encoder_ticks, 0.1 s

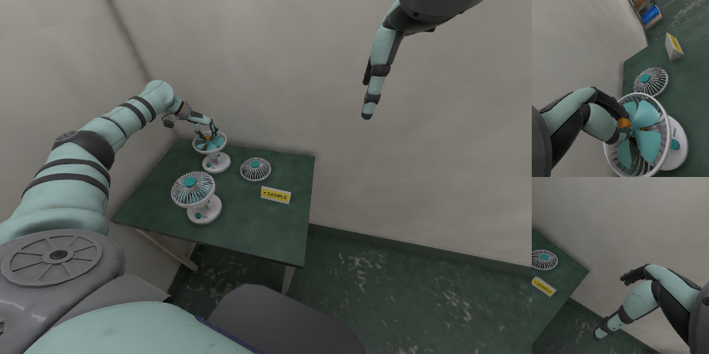R joints 142 50 -89 106 -108 97 -123, 404 -3 467, 0 0 -100, 100 0 0, 81, tips 13 -10 103, 18 89 104, 3 90 105. L joints 55 69 -45 52 138 -81 -42, 559 469 149, -1 0 -100, -64 77 0, 15, tips 9 -24 104, 19 -48 105, 3 -54 106. Torso joints 272. Base. Camera 116 33 595, 58 26 -77, 38 -93 -3
3658,2612,1036,3259,818,3151,643,81,13,-10,103,18,89,104,3,90,105,2671,2837,1537,2642,3620,1124,1568,15,9,-24,104,19,-48,105,3,-54,106,272,0,0,2048

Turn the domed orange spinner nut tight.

3658,2611,1036,3259,818,3151,643,81,13,-10,103,18,89,104,3,90,105,2653,2864,1530,2699,3574,1214,1637,17,9,-23,104,19,-50,105,3,-55,106,272,0,0,2048
